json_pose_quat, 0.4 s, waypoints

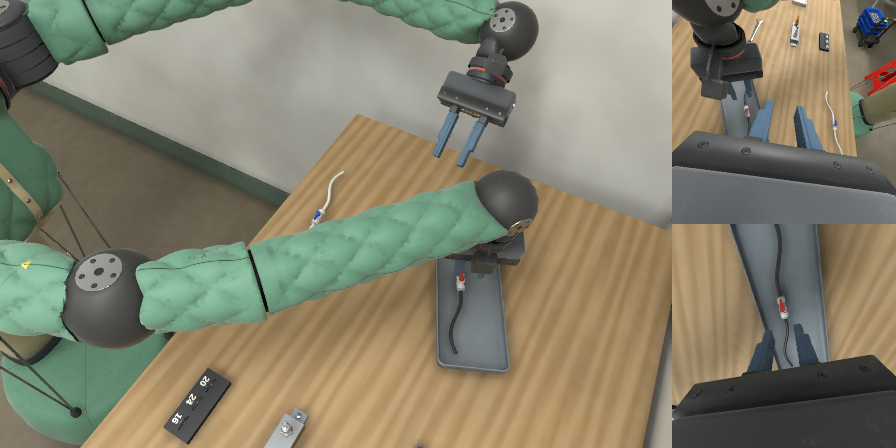R 992 225 94, -3 10 -99, 96 27 0, 28. L 905 327 240, -13 -76 -64, -99 17 0, 30. Camera 958 -262 812, -24 55 -80, 92 39 -1
{"right": {"position": [0.992, 0.225, 0.094], "rotation": [0.044, -0.603, -0.796, -0.031], "gripper": 0.028}, "left": {"position": [0.905, 0.327, 0.240], "rotation": [0.325, 0.583, -0.691, 0.276], "gripper": 0.030}}

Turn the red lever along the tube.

{"right": {"position": [0.993, 0.226, 0.128], "rotation": [0.046, -0.603, -0.796, -0.032]}, "left": {"rotation": [0.324, 0.582, -0.695, 0.271]}}
